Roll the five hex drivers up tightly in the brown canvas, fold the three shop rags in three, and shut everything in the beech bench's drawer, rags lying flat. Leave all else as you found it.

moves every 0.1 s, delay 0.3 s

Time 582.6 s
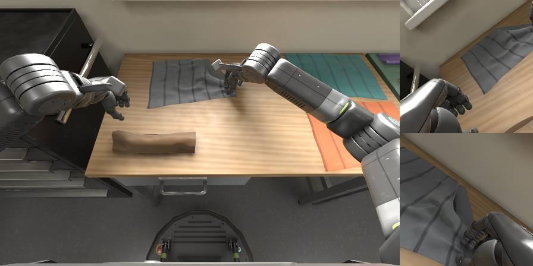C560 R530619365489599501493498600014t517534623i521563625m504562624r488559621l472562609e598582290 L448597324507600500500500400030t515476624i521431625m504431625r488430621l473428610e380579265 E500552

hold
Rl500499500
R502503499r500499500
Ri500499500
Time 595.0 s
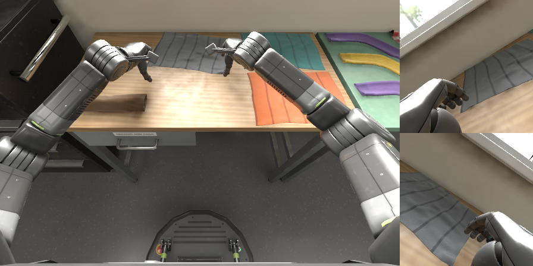C560 R524610388487595529500471596071t515504624i521590625m504589625r488589622l473590609e586584295 L458607379514594531500531405070t515496624i521411626m504411625r488410622l473410609e401590281 E500552

R489508499 L500512519
R492507499e495501501 L500509513
R495506499 L501507507
R498503499 L500504504
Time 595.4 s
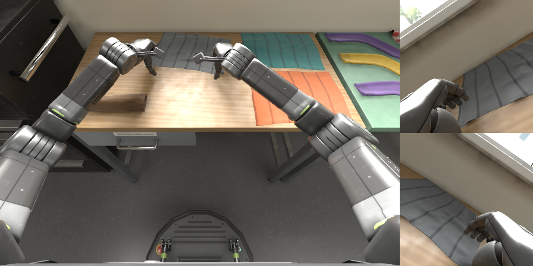C560 R516613387486593534500466594071t515504624i521590625m504589625r488589622l473590609e581588294 L458613393514593533499534406070t515496624i521411626m504411625r488410622l473410609e409589287 E500552

hold
R500501499 L501501500
hold
hold
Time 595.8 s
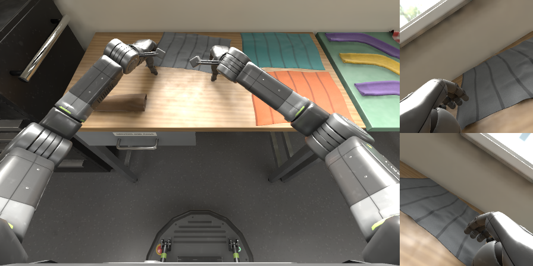C560 R514615388486593534500466594070t515505624i521590625m504589625r488589622l473590609e579588295 L458615396514593534499534406070t515496624i521411626m504411625r488410622l473410609e412589289 E500552

R500500499498500500500 L500501500498500500500
R500500499496501500500t501498500 L499501500496501500500
R499499500493503500500 L499500501493502501500
R499498500489504501500t502497501 L499499501489503501500
R499497499487504501500 L499498501487504500500
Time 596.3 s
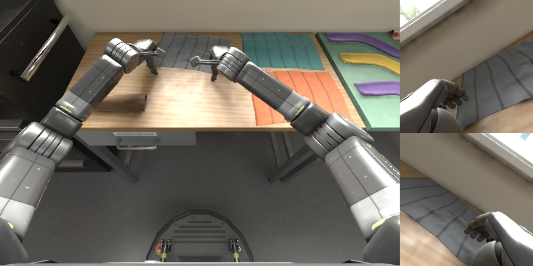C560 R514616387486594532500468595069t514506624i521590625m504589625r488589622l473590609e579588296 L458616397514594532499532405070t515496624i521411626m504411625r488410622l473410609e413588290 E500552

R499497499486504501500t500501500 L499496501486504500500
R499497499486504501500 L499496501486504501500
R499497499487504501500 L499497501487504502500
R500499499489503501500 L500500500489504501500
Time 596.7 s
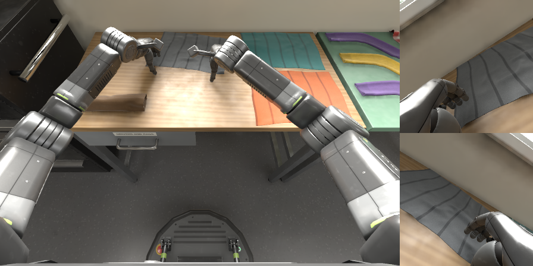C560 R514616387487597519505482598072t516503625i521590625m504589625r488589622l473590609e575585298 L458616396515597518495518402070t515495625i521411626m504411625r488410622l473410609e415584293 E500552

R500501499492502501500 L500501500492503501500
R500503499495502500500 L500502499496501501500
R500504499 L500503499
R501503499500500500500 L500504499500500500500
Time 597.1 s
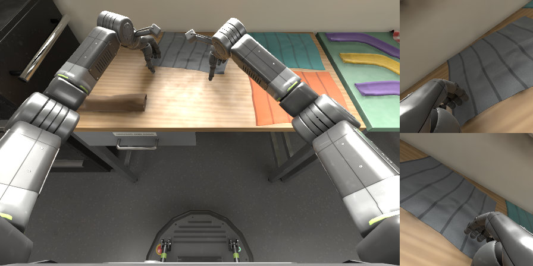C560 R513616386486599499511502599070t515504624i521590625m504589625r488589622l473590609e568580301 L457616396514599496489498401070t515495625i521411626m504411625r488410622l473410609e423575300 E500552

R501502499 L500502499
hold
hold
hold
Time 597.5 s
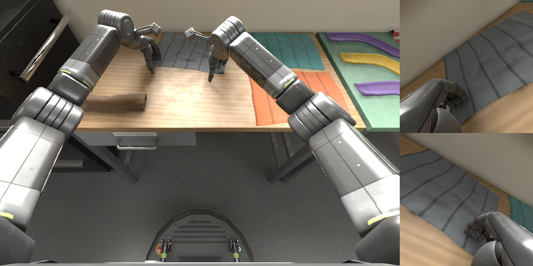C560 R513618386485599496512505599070t515504624i521590625m504589625r488589622l473590609e567580301 L457618396513599494488495401070t515495625i521411626m504411625r488410622l473410609e424575301 E500552

Lm501500501
R500500499
Rm499500501
L501500498
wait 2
R501501498m500501500
R502501497 L502501497
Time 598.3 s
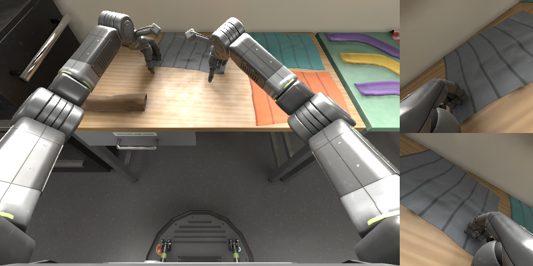C560 R513618386486599497512505599070t515505624i521590625m504589625r488589622l473590609e567580302 L457618397513599494488496401070t515495625i521411626m504410625r488410622l473410609e424575301 E500552

R504501494 L503500494
R506501490499499500500 L505500489499499500500
R509501487499498500500 L507500484m500501500
R511501483 L510500480499498500500m499501500
